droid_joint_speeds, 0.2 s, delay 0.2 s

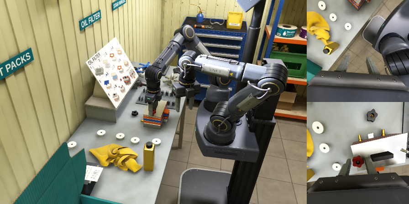R joints -24 48 24 88 -36 66 -103, 422 77 115, 1 1 -100, -23 -97 -1, 43. L joints -22 -21 -7 114 -22 92 -45, 251 270 280, 1 0 -100, -87 -49 -1, 52. Torso joints 512. Base. Camera 244 1238 918, 12 -83 -54, -99 -16 2

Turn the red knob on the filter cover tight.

[0.17, 0.10, 0.29, -0.03, -0.19, 0.16, -1.37, 0.61, 0.00, -0.01, 0.00, 0.00, 0.00, 0.00, 0.00, 0.53, 0.000, 0.000, 0.000, 0.00]
